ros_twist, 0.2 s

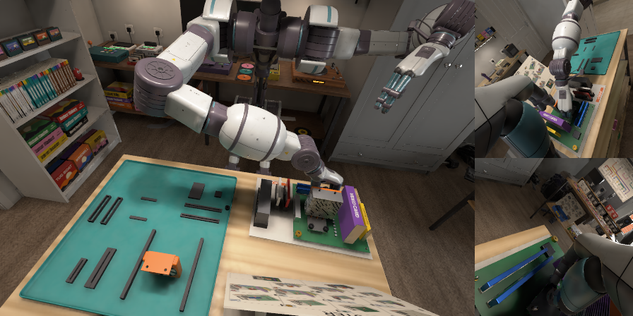R 518 287 60, 22 11 -97, -35 94 3, 0, tips 19 48 152, 24 78 154, 9 54 84. L 330 429 385, 0 0 -100, -77 64 0, 119, tips 21 12 152, 34 -127 155, 9 -129 155. Base. Camera 1056 16 694, -74 -7 -67, -15 99 7

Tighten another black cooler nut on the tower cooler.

right_twist: {linear: {x: -0.002, y: 0.001, z: 0.004}, angular: {x: 0.00, y: 0.00, z: -0.35}}
right_gripper: {position: 0.000}
right_thumb: {thumb_x: 0.000, thumb_y: 0.000, thumb_z: 0.000}
right_index: {index_x: 0.000, index_y: 0.000, index_z: 0.000}
right_middle: {middle_x: 0.000, middle_y: -0.001, middle_z: -0.011}
left_twist: {linear: {x: 0.000, y: 0.000, z: 0.000}, angular: {x: 0.00, y: 0.00, z: 0.00}}
left_gripper: {position: 0.119}
left_thumb: {thumb_x: 0.000, thumb_y: 0.000, thumb_z: 0.000}
left_index: {index_x: 0.000, index_y: 0.000, index_z: 0.000}
left_middle: {middle_x: 0.000, middle_y: 0.000, middle_z: 0.000}
cmd_vel: {linear: {x: 0.000, y: 0.000}, angular: {z: 0.00}}
